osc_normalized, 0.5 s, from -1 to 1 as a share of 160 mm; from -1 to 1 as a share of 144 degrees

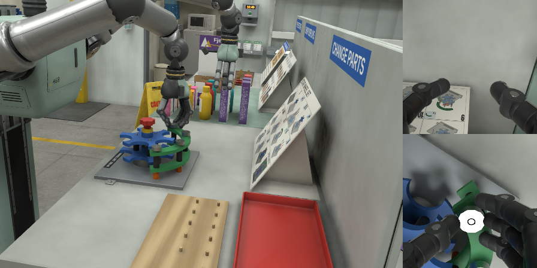R 448 109 118, 0 0 -100, 81 59 0, 22, tips 0 -19 145, 23 14 146, 0 21 147, -23 16 146. L 588 327 214, 0 -1 -100, 0 100 -1, 41, tips 0 30 145, 23 -102 129, 0 -28 146, -23 -100 131. Base. Camera 704 -1021 495, -13 93 -34, 98 16 6

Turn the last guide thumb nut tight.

[0.001, 0.001, 0.001, -0.001, 0.000, -0.017, 0.50, 0.000, -0.053, 0.007, 0.000, 0.033, 0.002, 0.000, 0.054, 0.007, 0.000, 0.035, 0.000, 0.000, 0.000, 0.000, 0.000, 0.000, 0.000, 0.35, 0.000, 0.000, 0.000, 0.000, 0.000, 0.000, 0.000, 0.000, 0.000, 0.000, 0.000, 0.000, 0.000, 0.000, 0.000]
